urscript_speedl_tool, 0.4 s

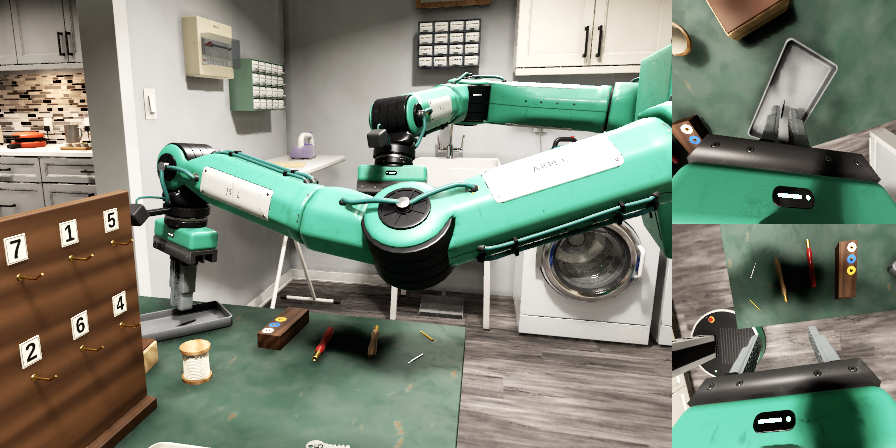R 85 211 834, -8 93 -36, -97 0 22, 70. L -245 291 784, -12 99 -3, -71 -6 70, 14. Camera 339, 0 21 98, 100 1 0

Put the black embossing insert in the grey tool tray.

speedl(in_tool([0.000, 0.000, 0.000, 0.00, 0.00, 0.00]), a=5) # right
rq_move(93) # right
speedl(in_tool([0.000, -0.001, -0.149, -0.01, 0.00, 0.02]), a=5) # left
rq_move(85) # left
